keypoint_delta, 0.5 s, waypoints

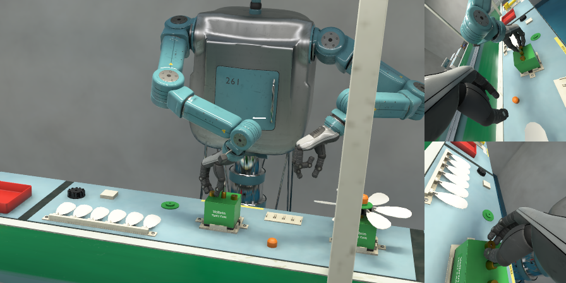R 33 709 1716, 0 100 0, -67 0 74, 16, tips 15 30 124, 24 62 125, 6 61 125. L 285 607 1617, 0 100 -1, 97 0 25, 16, tips 15 -25 124, 16 -68 125, 7 -44 74. Base. Camera 810, 1 31 95, 100 -5 0

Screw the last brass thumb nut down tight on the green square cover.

R501500501471501506529501492t502518495i499492498m500492497 L500500500496500499504500501t500500500i500500500m500500500
